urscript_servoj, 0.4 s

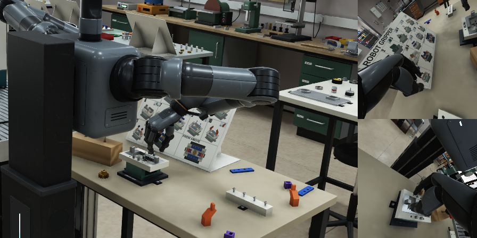R joints 74 64 -93 118 -56 65 65, 291 -53 118, 2 19 -98, -96 28 4, 13, tips 17 26 124, 25 66 125, 6 44 75, -13 41 66. L joints 78 112 -95 134 111 -32 -27, 451 301 156, 0 0 -100, -64 77 0, 19, tips 17 -29 123, 25 -64 125, 6 -64 125, -13 -41 67. Torso joints 704. Base. Camera -892 -1221 734, 71 64 -29, 69 -72 8
servoj([1.2923, 1.1186, -1.6145, 2.0642, -0.9822, 1.1377, 1.1369]) # right
rq_move(222) # right
set_thumb([0.017, 0.026, 0.124]) # right
set_index([0.025, 0.066, 0.125]) # right
set_middle([0.006, 0.044, 0.075]) # right
set_ring([-0.013, 0.041, 0.066]) # right
servoj([1.3698, 1.9609, -1.6494, 2.3307, 1.9337, -0.5649, -0.4664]) # left
rq_move(206) # left
set_thumb([0.017, -0.029, 0.123]) # left
set_index([0.025, -0.064, 0.125]) # left
set_middle([0.006, -0.064, 0.125]) # left
set_ring([-0.013, -0.041, 0.067]) # left
set_torso([0.704])
set_base([0.000, 0.000, 0.0000])

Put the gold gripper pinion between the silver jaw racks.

servoj([1.2996, 1.1253, -1.6066, 2.0712, -0.9733, 1.1462, 1.1430]) # right
rq_move(219) # right
set_thumb([0.017, 0.025, 0.124]) # right
set_index([0.025, 0.068, 0.125]) # right
rq_move(205) # left
set_index([0.025, -0.065, 0.125]) # left
set_base([0.000, 0.000, -0.0002])
